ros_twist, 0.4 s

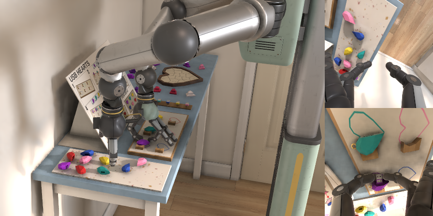R 412 80 817, -7 17 -98, -99 9 9, 17, tips 0 -18 129, 23 103 129, 0 17 131, -23 102 129. L 446 362 917, 2 -5 -100, -39 92 -5, 33, tips 0 26 145, 23 -102 129, 0 -25 146, -23 -103 129. Base. Camera 77 1500 1669, 17 -88 -44, -97 -22 5

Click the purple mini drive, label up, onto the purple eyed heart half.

right_twist: {linear: {x: -0.003, y: 0.001, z: 0.000}, angular: {x: 0.00, y: 0.00, z: 0.00}}
right_gripper: {position: 0.008}
right_thumb: {thumb_x: 0.000, thumb_y: 0.012, thumb_z: 0.000}
right_index: {index_x: 0.000, index_y: 0.000, index_z: 0.000}
right_middle: {middle_x: 0.000, middle_y: -0.013, middle_z: 0.000}
right_ring: {ring_x: 0.000, ring_y: 0.000, ring_z: 0.000}
left_twist: {linear: {x: 0.000, y: 0.000, z: 0.000}, angular: {x: 0.00, y: 0.00, z: 0.00}}
left_gripper: {position: 0.032}
left_thumb: {thumb_x: 0.000, thumb_y: 0.000, thumb_z: 0.000}
left_index: {index_x: 0.000, index_y: 0.000, index_z: 0.000}
left_middle: {middle_x: 0.000, middle_y: 0.000, middle_z: 0.000}
left_ring: {ring_x: 0.000, ring_y: 0.000, ring_z: 0.000}
cmd_vel: {linear: {x: 0.000, y: 0.000}, angular: {z: 0.000}}
